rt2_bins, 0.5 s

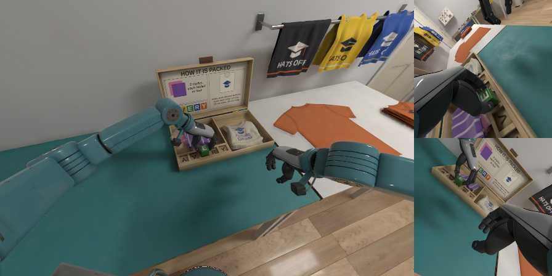R 447 -154 898, 0 0 -100, 91 42 0, 31, tips 15 24 124, 21 70 125, 4 70 126. L 548 91 849, -1 0 -100, -47 88 1, 27, tips 15 -26 124, 21 -68 125, 4 -69 125. Base. Head 10 47. Camera 160 14 1328, 68 12 -73, 17 -99 0

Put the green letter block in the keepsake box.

0 128 128 128 128 128 128 173 128 128 128 128 128 128 128 128 128 128 128 124 128 128 128 222 128 128 128 128 128 128 128 128 128 128 128 128 128 128
